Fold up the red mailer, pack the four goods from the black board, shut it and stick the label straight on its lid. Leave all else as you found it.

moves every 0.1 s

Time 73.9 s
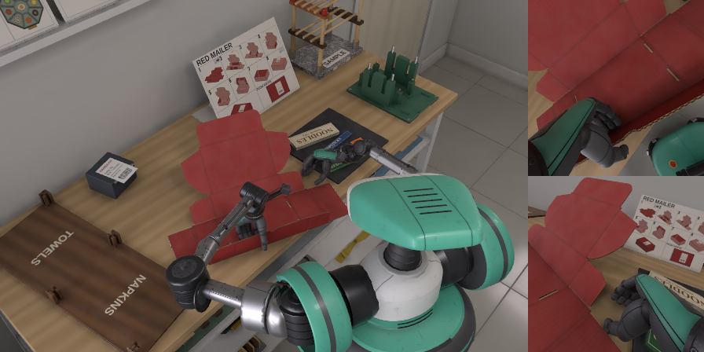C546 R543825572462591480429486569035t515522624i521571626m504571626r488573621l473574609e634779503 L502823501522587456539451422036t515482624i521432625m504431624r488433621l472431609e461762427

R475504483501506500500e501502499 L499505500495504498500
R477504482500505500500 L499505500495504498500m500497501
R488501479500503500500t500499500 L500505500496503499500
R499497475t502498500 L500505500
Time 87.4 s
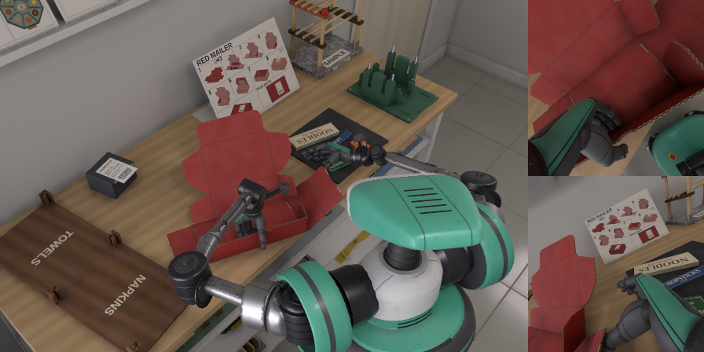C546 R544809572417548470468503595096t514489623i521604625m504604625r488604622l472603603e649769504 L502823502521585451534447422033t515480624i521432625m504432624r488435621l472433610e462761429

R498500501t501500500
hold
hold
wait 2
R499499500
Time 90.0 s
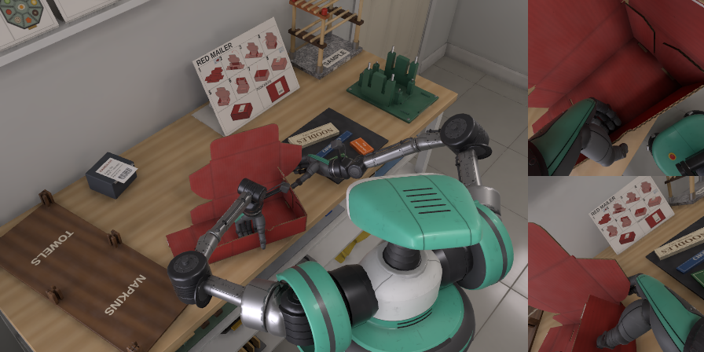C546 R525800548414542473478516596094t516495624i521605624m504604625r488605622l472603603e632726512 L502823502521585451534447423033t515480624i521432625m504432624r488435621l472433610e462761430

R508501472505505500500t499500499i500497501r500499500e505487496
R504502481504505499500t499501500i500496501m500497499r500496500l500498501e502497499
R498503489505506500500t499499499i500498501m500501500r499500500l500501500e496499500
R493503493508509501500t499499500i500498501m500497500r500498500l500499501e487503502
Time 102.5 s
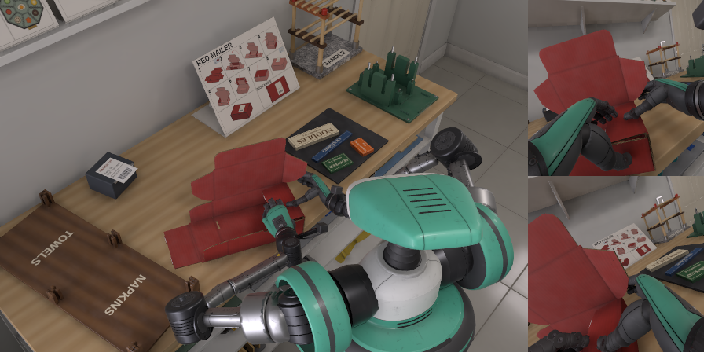C546 R524806540407535510503482598096t516494623i521606624m504606625r488607622l473603603e629739514 L521810516515577562549549427070t515495624i521411625m504410625r488410621l473410609e461776412

hold
Ri500499500
hold
Ri500499500 Lt501497500
Ri500499500
Ri500497501
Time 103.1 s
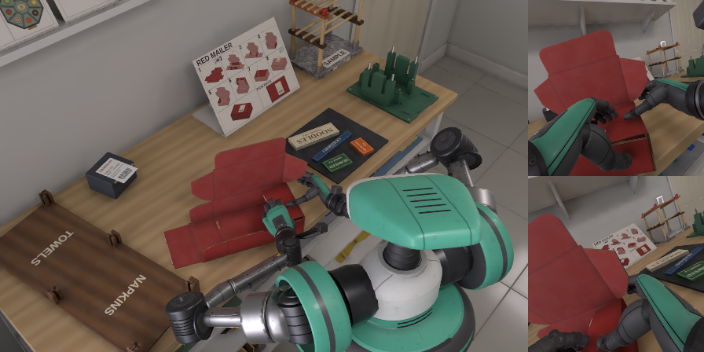C546 R524806540407536510503482598096t516495624i521605624m504606625r488607622l473603603e629739514 L521810516515577562549549428070t515496624i521411625m504410625r488410621l473410609e461776412

Ri500495502
Ri500493502 Lt501497501
Rt496498499
hold
hold
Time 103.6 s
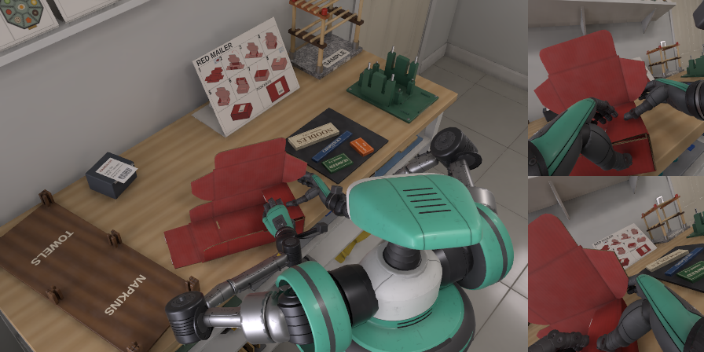C546 R524805540407535510503482598093t516494624i521598626m504606625r488607622l473603603e629739514 L521810516515577562549549428071t515496625i521411625m504410625r488410621l473410609e461776412

Ri500498500
Ri500498501
Ri500498501
Ri500498501
Ri500496501
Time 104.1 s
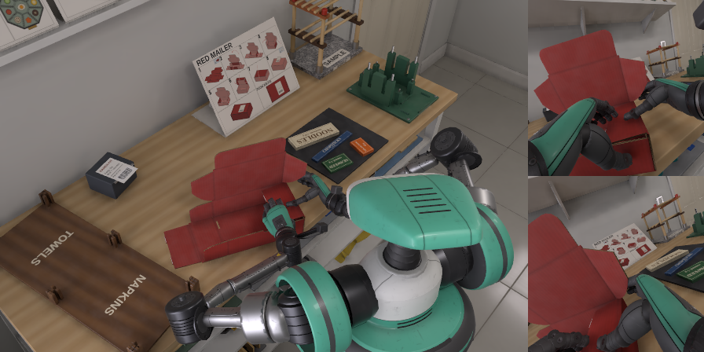C546 R524805540407535510503482598092t516494624i521597626m504606625r488607622l473603603e629739514 L521810516515577562549549427071t515496625i521411625m504410625r488410621l473410609e461776412

Ri500498500 Lt501497500
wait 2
Ri500501500
hold
Lt501497500
Ri500499500
Ri500498500
hold
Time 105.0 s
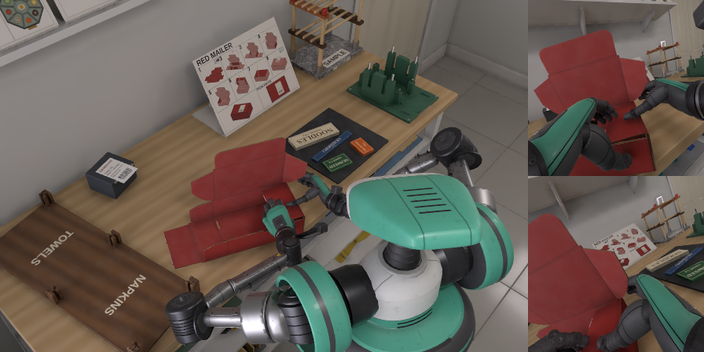C546 R524805540407535510503482598092t516494624i521596626m504606625r488607622l473603603e629739514 L521810516515577562549549428070t515496624i521411625m504410625r488410621l473410609e461776412

Li500501500m500501500r500501500l500499500
L499501501497499499500t500498500
Ri500499501 L498502503492499497500l500501500
Ri500498501 L498502503488499496500t500496500i500501500r500505500l500504501
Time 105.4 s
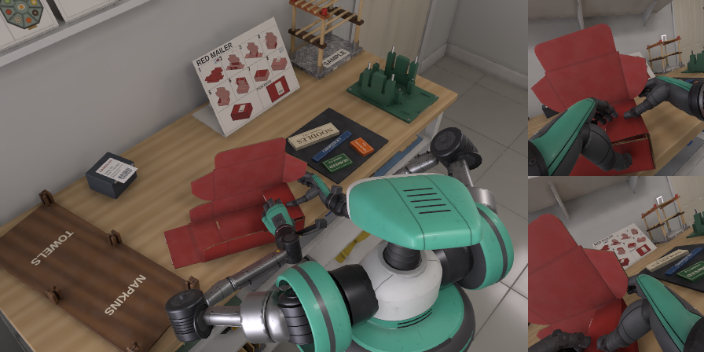C546 R524805540407535510503482598092t516494624i521597626m504606625r488607622l473603603e629739514 L521811516517581556551542425070t515496624i521411625m504411625r488411621l473410609e461775413

L498502503487498495500t500499500m500501500r500501500l500501500
L498503503487498495500t500496500i500501500r500505500l500503500
Rt498503501i500496501m500495500r500495500l499497502 L498503503488499495500t500492500i500503500m500502500l500503500
R500499500499499498500t499503501i500497501m500497500r500497500l499499501e506499500 L499502502491499497500t500489500i500505500m500503500
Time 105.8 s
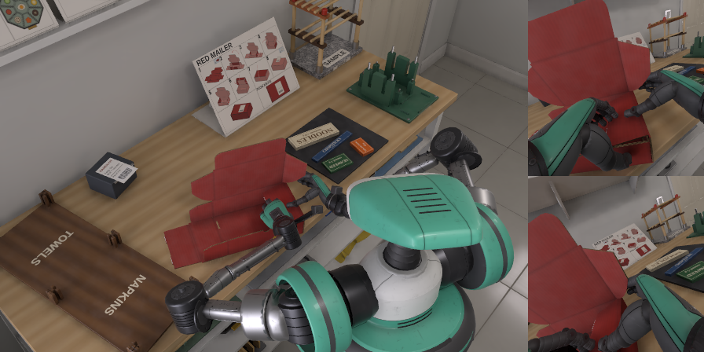C546 R524806540407536510503482598090t513494624i521595627m504604625r488604622l472602604e629739514 L520812517522588541554524420067t515494624i521414625m504411625r488416621l473414609e461773417

R501497501495497495500t500503502i500496501m500495500r500495500l500497501e513497499 L499501501t500491500i500503500m500502500e500495505
R502495502493496493500t501499501e518494498 Li500503500m500503500r500503500l500502500
R502493502493496493500t502500500i499500500m500499500r500499500l500499501e518493497 L500500500500500500500t501496500i500501500
R503496502494493494500t502500500i500505499r500495500l499499501e517494497 L500501500t501497500i500499500
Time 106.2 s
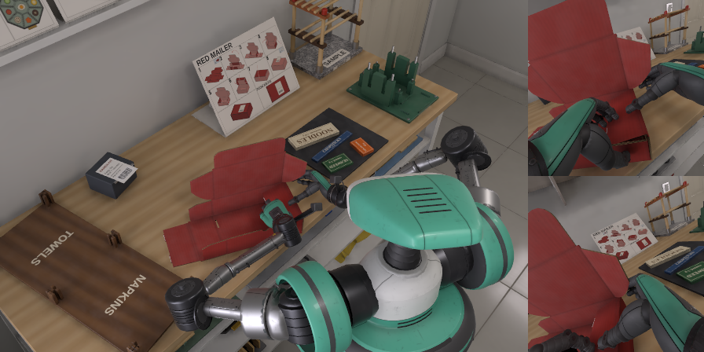C546 R525804540410544500496491600088t514495625i520596627m504601625r488601622l473598606e635737513 L520812517521589539555522419062t514491624i521417625m504412625r488418621l473417609e461772418

R504496504496489495500t501507501i500503499m500498500r500495500 Lt501499500m500502500
R506499506498485497500t501516502i501496501m500495501l500498501 Lm500501500
R506498507499482499500t501525502i500489502m500493501 Li500499500
R507501506503482500500t501523501i500489502m500494501 Lt501500500i500499500
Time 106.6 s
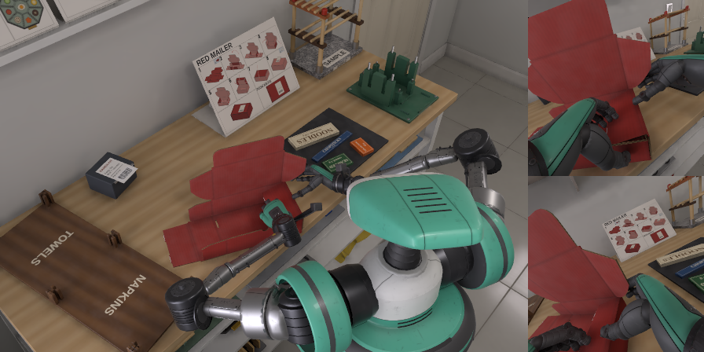C546 R527803542414547479473494596066t516514627i521595627m504595626r488597622l472596606e643738512 L520812517521589540555523419063t514492624i521415625m504413625r488419621l473417609e461771418

R506503505508484502500t500516500m500496500
R505506503512488504500t500509498i500490500m500496499r500497500l500498501
R505507504514492505500t500511495i500481498m500484498r500495500l500497501
R503508503514494506500t499484498i501492497m500492500r500489500l500491503
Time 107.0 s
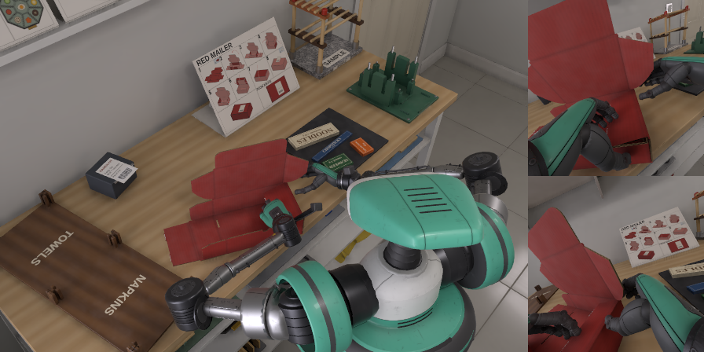C546 R529805544416547474460476588041t516529624i521585627m504585625r488593622l473594607e651755508 L520812517522589539555522419066t514495624i521415625m504413625r488419621l473417609e461771418

R501509501515496509500t499476499i501501497m500502500r500497500l500498501
R498510499516498511500t499480500i501500497m500503500r500495500l500496501 L500501501498500499500i500499500r500499500
R498509499516499512500t500487500i500504499m500507500r500504500l500503499 L500503502494501497500t501497500r500497500l500498500
R497508499515501512500t500496500i500500499m500502500r500501500l500501500 L501505503491502495500m500501500r500496500l501499500
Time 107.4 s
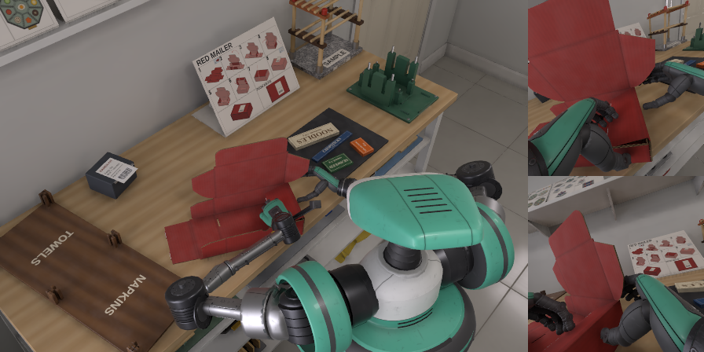C546 R529809545410540482463451579069t515505624i521590624m504589625r488589622l473591608e649762507 L520813517524591534554517418066t514495624i521414625m504413625r488417621l473416609e461771419

R496509498513504513500t500492500i499506500m500508500r500507500l500505498 L501506504490502495500r500496500l500496500
R496508498509505512500t500492500i499509501m500508500r500508500l500507497 L502507504490503495500t501497501r500497500
R498504498505503507500 L502507504491505496500l499497500
R498500499t501495500i500504501m500504500 L503507503491506496500
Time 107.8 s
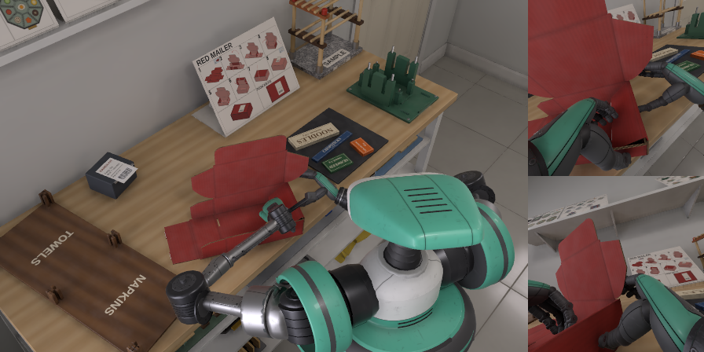C546 R528811545405530491473439574087t514497624i520600625m504597625r488598622l473598606e645770505 L522816518532593520550502413065t514494624i521413625m504414625r488414621l472412609e462769421

R498499500500501501500t501497500i500500501 L503506503491506496500t502497500l500499500
Ri501499501 L504506503491508496500t502499500i500499500m500498500r500498500
Ri500498501 L505507504491512496500l500499500
Rt502499500 L505506504492512496500t501500500l500499500
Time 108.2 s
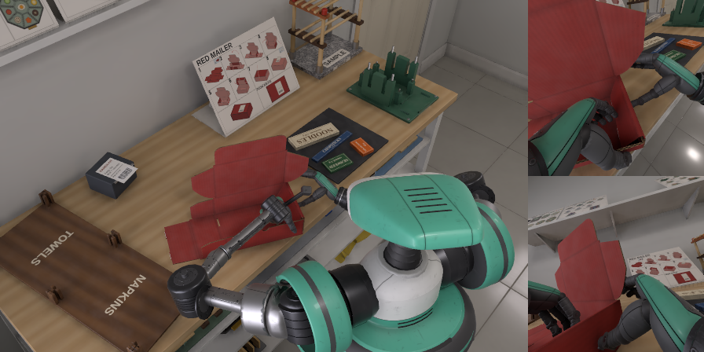C546 R528811545405530491474439574089t514495625i521599626m504598625r488598622l472599605e645770505 L524818518538592504537488408067t516494624i521412625m504412625r488412622l472410609e462767425

Rt501502500m500499500r500497500l500497501
Rt501507501i500497500m500498500r500495500l500496502
Rt501509502i500496501r500496500
Rt501508501m500498500r500497500 Li501501500
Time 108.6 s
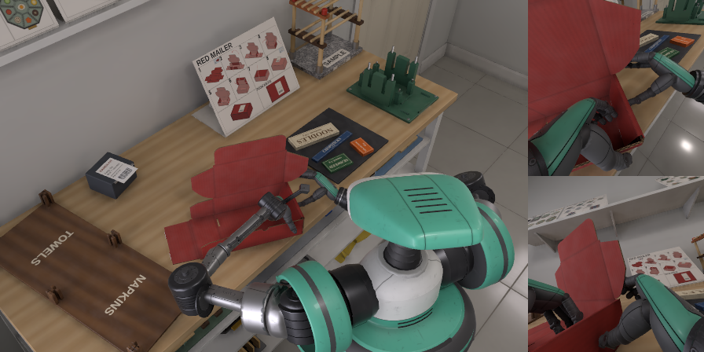C546 R528811545405530491473439574084t513498625i521597626m504596625r488594622l473594607e645770505 L524818518540592500534486407069t516495624i520411625m504412625r488412621l472410609e463767426

Ri500498500l500499500
Rt502504500l500499500 Li501502501
R499499499t502503500 L502501500499501500500t500499501i501501501m500499501r500499500l500499499
R499499499500501501500t502501500i501500500m500501500r500501500 L503502502498504499500
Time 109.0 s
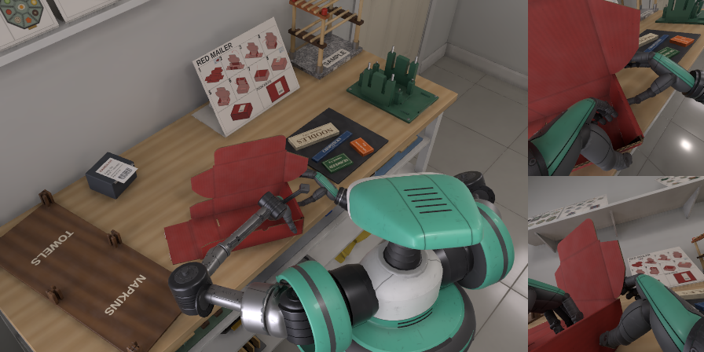C546 R528811545405530491473439574081t513500625i520596626m504596625r488593622l473593607e645770505 L524818519540592499533485407070t515495625i521410626m504411625r488411622l472411609e463767426

R499499499500502501500t502498500i501501500m500502500r500504500l500502500 L505503505497508499500t500500501i501501500m500499500r500498500l500498499
R498499499499502501500t502496500i501502500m500503500r500506500l500503499 L507502505497509499500t500499500
R498500498499502501500t503496500l500503499 L509503504497509500500t500497500i502499500m500501500r500504500l499500500
R497501497499502501500t504495500l499504498 L511503503499509500500t500492500i502501500m500502500l500501500
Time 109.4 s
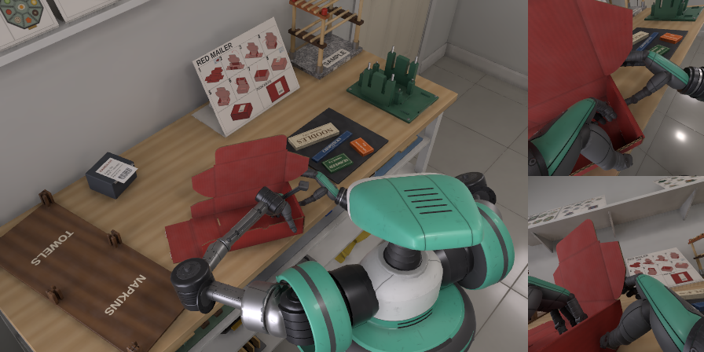C546 R529811545405530494475439575086t511497624i521599625m504598625r488598622l473597606e646770505 L525818520539592493524482404070t516496625i517412625m504411625r488412622l473413610e464766428

R496501497499503502500t505496500 L512503503500509500500t500491500i503501501
Rt507497500 L513503503501509499500t500495500i504500501
R494502496499503502500t508498500l501500500 L514502502502509499500t499496500i504501501m500502500r500502500l499498499e502499506
Rt507502501i500499500m500499500r500496500l500497502 L515502502502509499500t499499500i505500500m501501500r500501500l499496499
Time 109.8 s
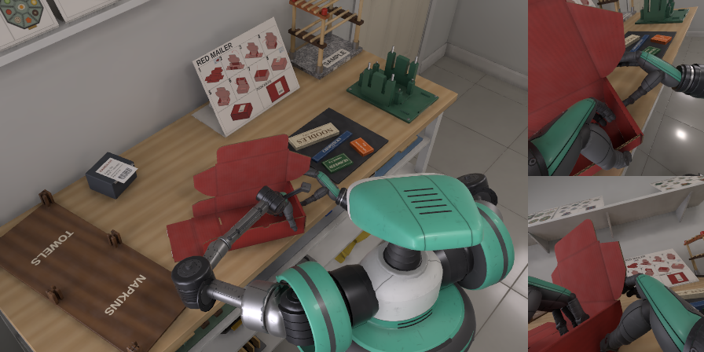C546 R529810546405530496478439576090t510494624i521599626m504598625r488599622l472599605e647771504 L526818521537593493516486402064t516492625i513413625m503413625r488415622l474417611e464766430

R492502495499503502500t506508502i500496501m500498500r500495500l500496502 L515502502501509499500t499502500i506498500m501498500r500497500l499494498
Rl500496502 L514502502t500504500i507497500m502497500r500494500l499491497
R492502495r500497500 Lt500503500i507497501r500494500l499493498
Rt506506502 Li507496501l499494498
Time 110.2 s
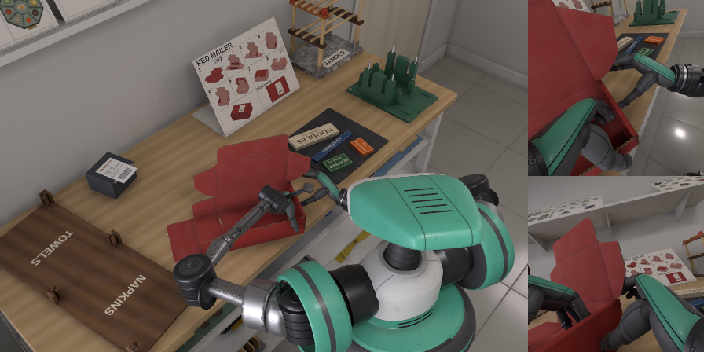C546 R530811546405531497478440577086t509496624i521596626m504597625r488593622l472595607e648771504 L528818521536593492512486402071t515497624i515412625m503410625r488410622l473411609e465765431

Ri500499500 Li508496501m501499500
Rt506504501 Ll500497499
Lt501499500i508497500
Rt506504501
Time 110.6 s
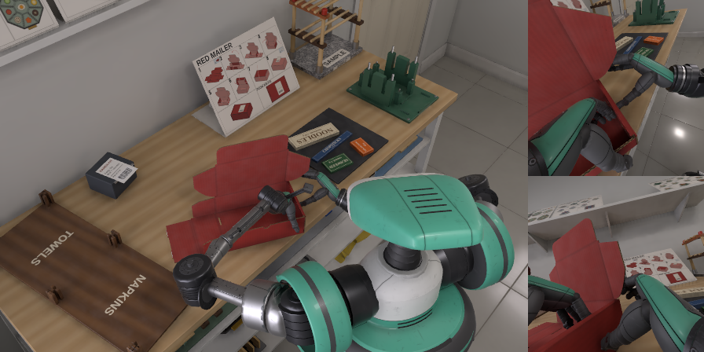C546 R529811546405531497478440577086t509496624i521596626m504597625r488593622l472594607e648771504 L528819521536593491512486402073t515498624i517411625m504409625r488409622l473408608e465766431

Rl500499500 L507499500i509497500
R492502496t506503501 L507498501t500498501i510497501
R492503496t506502501i500500499 L508496501
Rt506501501 L508495501i511497501
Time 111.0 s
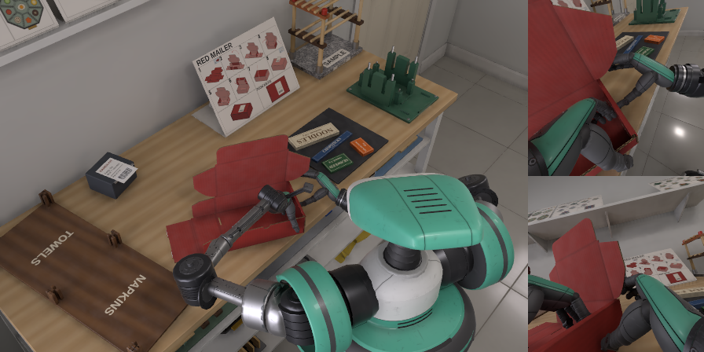C546 R529811546405531497478440577086t509496624i521596625m504597625r488593622l473593607e648771504 L528819521536593490512485402074t516498625i518410626m504409625r488409622l473407608e465765431

R493503496 L509494501t499499500
Rr500499500 L509493502t499496500i505501500m500501500r500505500l500505501
R492504495 Lt500490500i503504500m500503500
R492503495 Lt500484500i503508500m500504500
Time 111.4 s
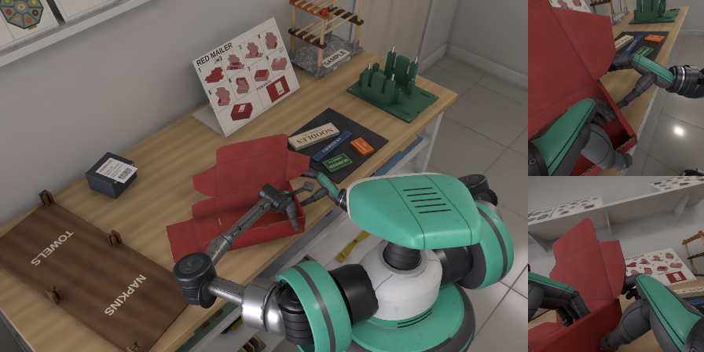C546 R529811546405531497478440577086t509496624i521597625m504597625r488592622l473593607e647772504 L528818521536593490512484402069t515494625i516410625m504411625r488414622l473412609e465765431

Lt501487501i504506501
Lt501492500i505507501m500504500r500503500l500503500
Lt500498500i506505501r500504500l500504500
Rt506501500 Lt500500499i506504500
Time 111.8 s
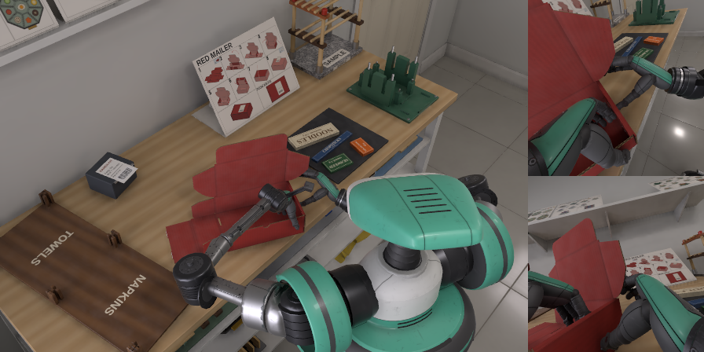C546 R529811546405531497478440577086t509496624i521597625m504597625r488592622l473593607e647772504 L529818521536593491512485402061t515490625i515413626m503414625r488417622l473416609e465765431

Lt500501500i503503500m501501500r500502500
L508498501500503498500t500501500i503501500m501499500r500499500l500499500
Rt505501501 L508500500499503498500t500503500i503499500m501497500r500495500l500497500
Rt505502501m500499500r500499500l500499501 L507502500498502498500t500505500i504496500m501495500r500491500l500492499
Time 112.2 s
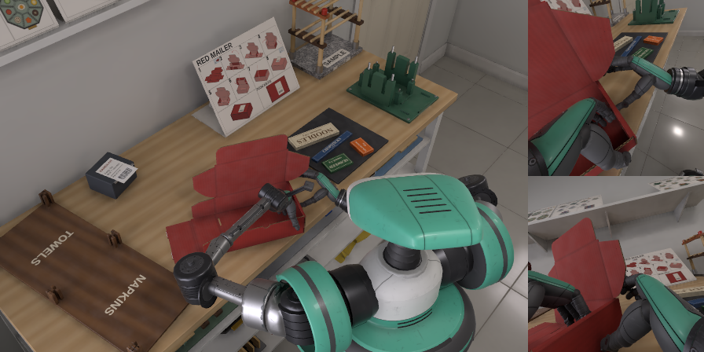C546 R529811546405531497479440577087t509495624i521597625m504597625r488592622l473593607e647772504 L529818521537592489512484402065t515493624i514413625m503413625r488415622l473414609e465765432

L507503500497502498500t500502500i504498500m501498500r500495500l500496500
Rt506502501 L506505501497502498500t500504500i505495501m501496500r500495500l500497500
Rr500499500 L506506501496503498500t501503500i506495501l500499500
L506506500496503498500i507494501l500497499
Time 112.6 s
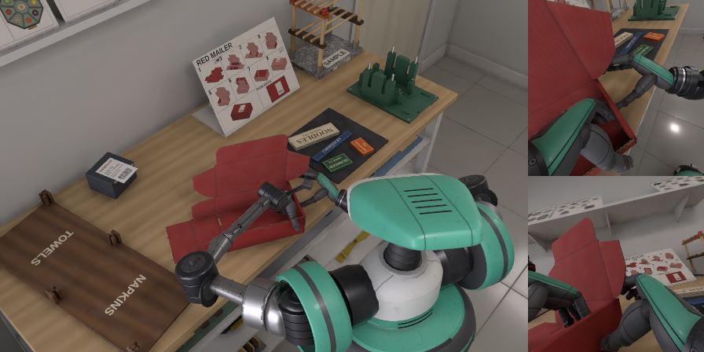C546 R529811546405530498479440577086t509495624i521597625m504596625r488591622l473592608e647772504 L529819521538592486512480403074t515500624i514412625m503409625r488409622l472409609e466765433

Li508493500
L507504500i509493500
Lt499498500i509493500
Li510493500
Lt499497500i510492500
Li511492500
L508504501t498497501i512491500
L508506501i512491499
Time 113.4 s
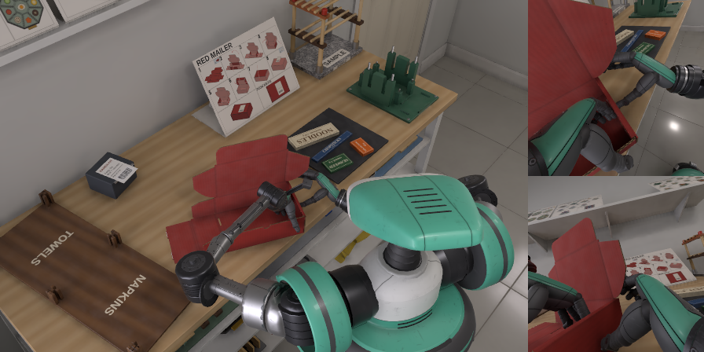C546 R529811546405531497479440577086t509496624i521597625m504596625r488591622l473592608e647772504 L528819521537592485513479403074t516499624i517411625m504408625r488408622l473408608e466765433

L509508501i513491499
L509510501t498496500i514490499
Li515490499
L510508501t497495500i515489499
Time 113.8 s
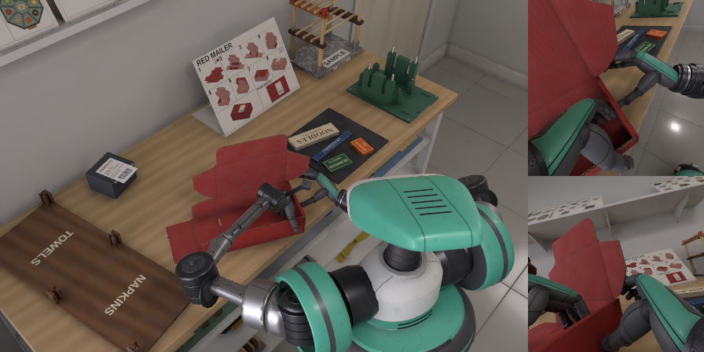C546 R529811546405531498479439577086t508496624i520597625m504596625r488591622l473592608e647772504 L528820521537592486513480403075t516500624i519411625m504408625r488408622l473408608e466766433

L511507501i516489499
hold
Lt498496500
Li514490498
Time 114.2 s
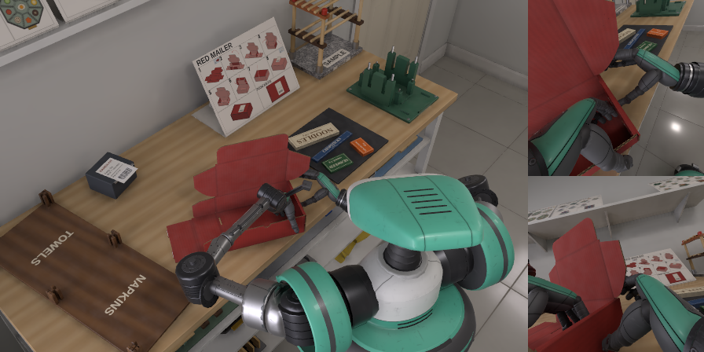C546 R530811546405531498479439577086t507496624i520597625m504596625r488591622l473592608e647772504 L528820521537592486514480403074t515498624i522409626m504408625r488408622l473408608e466766433

Ri501498501 Li510493499m500501500r500501500l499500500
R493502496500500502500i501499501r500501500l500501500 L510504500499503498500t499495501i502498500r500505500l500503501
R495502497499499501500t508499501i501501501m500502500r500506500l500504498 L508503500498500498500t500491501i500502500m500502500
R496502499499498501500t508497501i501502501m500504500r500509500l500507497 L506502499498498497500i500503500
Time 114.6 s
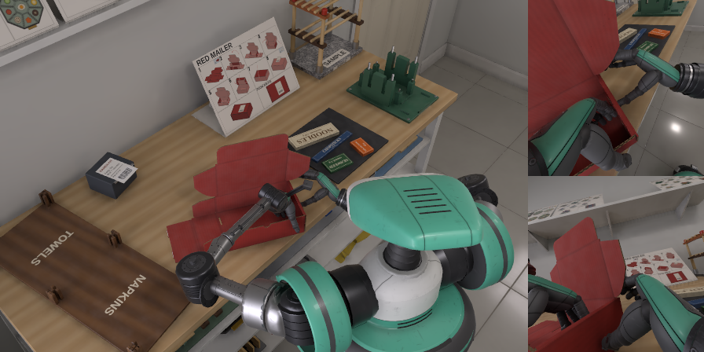C546 R530812546405532496477440576086t508497624i521599625m504597625r488594622l473593608e647771504 L529820521538591486517479404071t514495624i519409625m504410625r488413622l473412610e466766433

R498501500499498500500i500502500m500505500r500509500 L503501499498497498500t501493500
R500500500499498500500t508496500i500501500m500503500l499507497 L500499499498496498500t501496500i502502500
R502499501500498499500t507497500 L498498499499495499500t501499500m500499500
R502499501500499499500 L497498499t501498500i501503500m500503500r500502500l499500499
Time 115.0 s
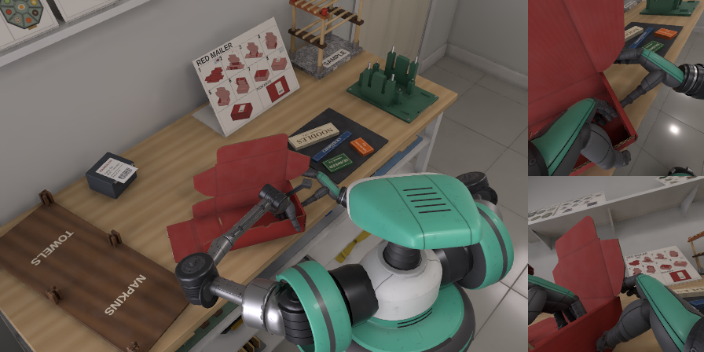C546 R530812546406533492473440576093t516492624i521601625m504600625r488601622l472600604e647770505 L528820521541590488523477405066t515491624i521411625m504410625r488413622l473413610e466766432

Lt500499500i500502500r500504500l499503499
Rt499501500 Lt500505500i500499500m500501500r500496500l499495498
R501500500t498501500 Lt500507500m500498500
Lt500507500m500498500
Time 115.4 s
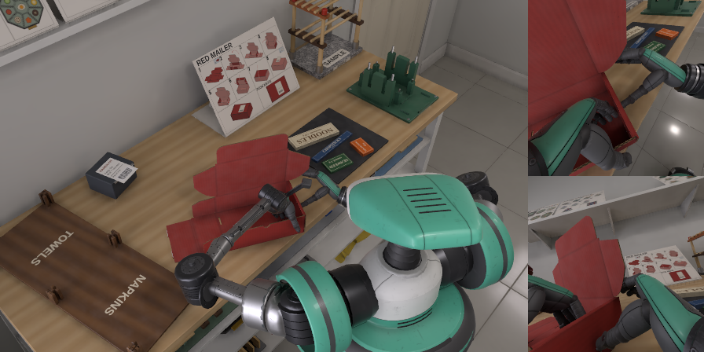C546 R530812546406533493473441576093t516493624i521601625m504600625r488601622l472601604e647770505 L528820521541590488523477405070t515496625i521411625m504411625r488411622l472409608e466766432

L500500500500499500500t500503500
Rt499500500 Lt500500499
R500499499 Lt500499500
Lt500499500
hold
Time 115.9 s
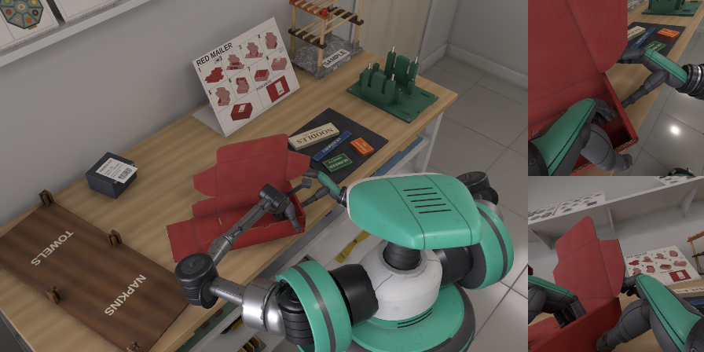C546 R530812546406533493473441576093t515493624i521601625m504600625r488601622l472601604e648770505 L528820521541590488523477406071t515497624i521411625m504411625r488410622l472408608e466766432

Lt500499500
hold
R502499501498501500500t500498500i501502500m500503500r500503500l500502499
R507495503493503497500i501503500e510492500 Lt500499500
R512491505488506495500e518488498
R513489507486507494500t500499500
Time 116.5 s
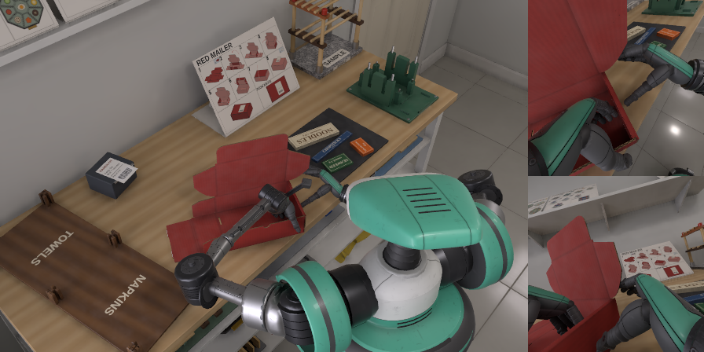C546 R533810548407536494475449582096t515491624i522602625m504603626r488604622l472602603e652767504 L528820521541590488523477406070t515496624i521411625m504411625r488410622l472408608e466766432

R514490506485507494500t500503500i499498500m500496500r500497500l500497502
R516490504485507495500t500505501i499500500m500499500r500496500
R519491503486508495500t500501500i500503499r500500499l499500500
R520490503486508495500t500502501i500501499m500501500r500499500l500499500
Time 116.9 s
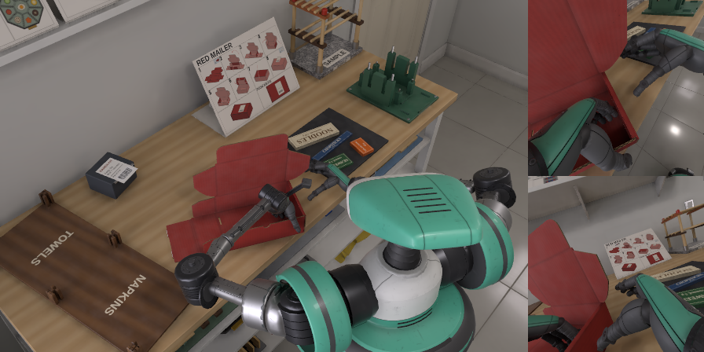C546 R540806550409541495481470593092t515494624i521600626m504601626r488601622l472600605e660762502 L528820521541590488523477406070t515496624i521411625m504411625r488410622l472408608e466766432

R518492501488505495500t500507502i500499500m500497500r500497500l500498501
R511494499497497494500t500501500i500500499m500497500l501500500
R504495496505489492500t500505499i500498499m500492500r500492500l500497502
R501495495509485492500t500505499i500496499m500488500r500489500l500493503
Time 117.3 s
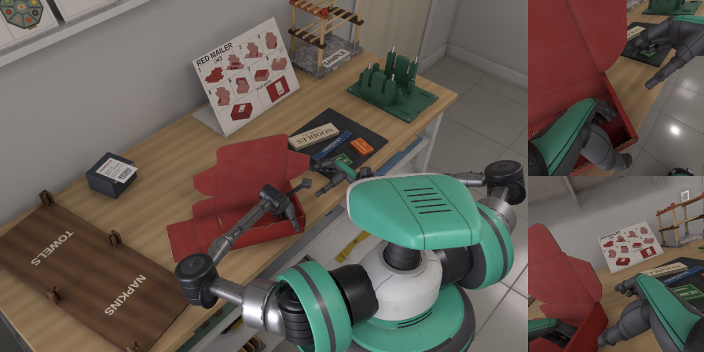C546 R545804549413549490476477595084t515498625i521595627m504598625r488597622l472599605e664755501 L528820521541590488523477406070t515496624i521411625m504411625r488410622l472408608e466766432

R501495495510484492500t500508499i500497498m500488500r500489500
R501496494510484492500t500510500m500488500r500488500l500491503
R501495494510484492500t500510500i500496499m500488500r500488500l500490502
R501496494510484492500t500510500i500490500m500488500r500488500l500486501
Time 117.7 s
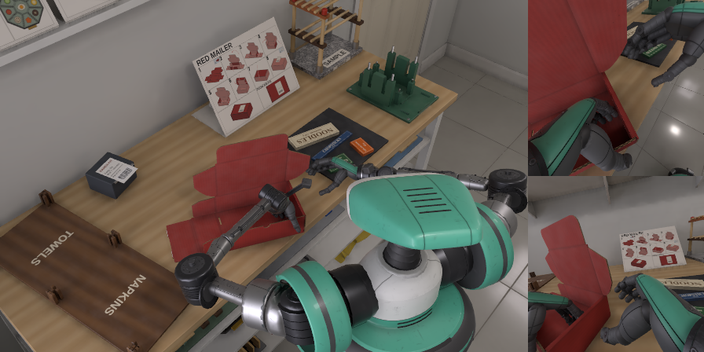C546 R545802546424561479452469582063t515509625i521591625m504582626r488582622l472588609e666762498 L528820521541590488523477406070t515496624i521411625m504411625r488410622l472408608e466766432

R500496494510484492500t500509500i500488500m500488500r500488500l500487500
R498495494510484492500t500509500i500490500m500489500r500493500l500489500e494501504
R496495493509484492500t500509500i500489500m500494500r500495500l500496500
R496495493509484492500t500509500i500488500m500496500r500496500l500495500
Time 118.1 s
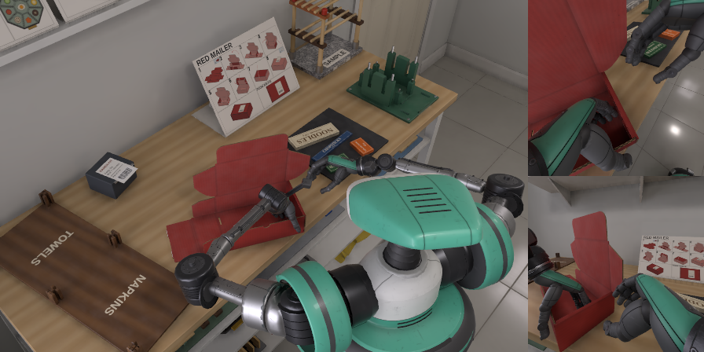C546 R545801543437573472431465564039t515520625i521577626m504569626r488571622l472574609e664765498 L528820521541590488523477406070t515496624i521411625m504411625r488410622l472408608e466766432

R495496493510485492500t500508498i500495499m500496499l500496500
R495497494510485492500t500500499i500498500m500499500r500499500l500499500
R494497494509484492500t500502500i500498500m500499500l500498500
R493497493509484492500t501511498i500492499m500498499l500499500
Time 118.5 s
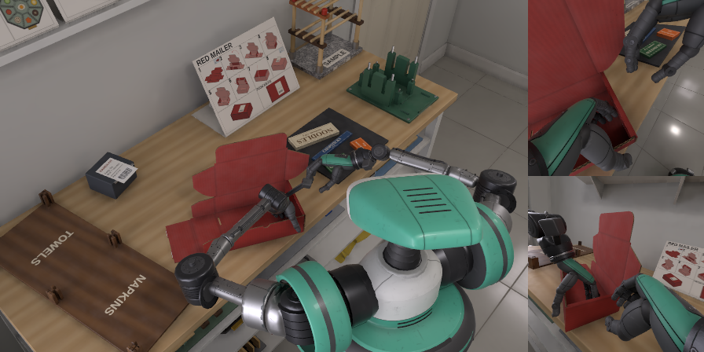C546 R544800540453583471415467541029t515525624i521571626m504567625r488568622l472571609e659765502 L528820521541590488523477406070t515496624i521411625m504411625r488410622l472408608e466766432

R492498493510484492500t502522494i500487497m500495498
R492498494510484492500t500499500i500499500m500501500 L501499499
R492498494510484492500
R492498494510484492500r500499500
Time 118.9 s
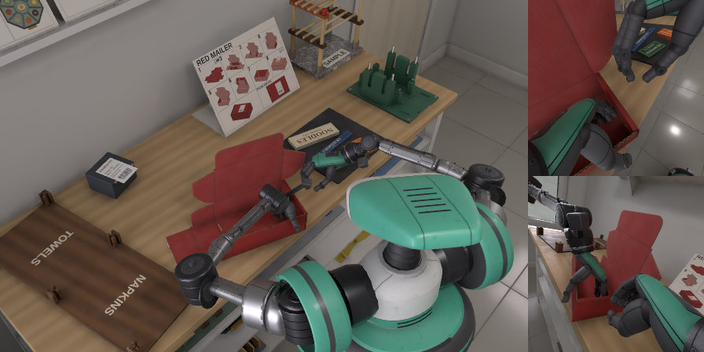C546 R541800538469592474405473516019t516532623i521565625m504566625r488568622l472570609e651763506 L528820521541590488524477406070t515496624i521410625m504411625r488410622l472408608e466766432

R491498495510484492500r500499500
R491499495510484492500e477491510
R491500496509484492500e477490509
R491500497510484492500
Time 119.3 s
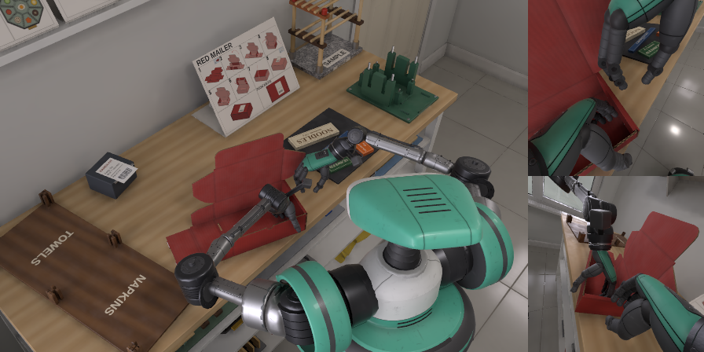C546 R538800536485597482402483490026t515526624i521567625m504567625r488567622l472570609e642760510 L528820521541590488523477406070t515496624i521410625m504411625r488410622l472408608e466766432

R490500497510484492500
R490500497510484492500
R490500498510485492500
R491500498510485492500
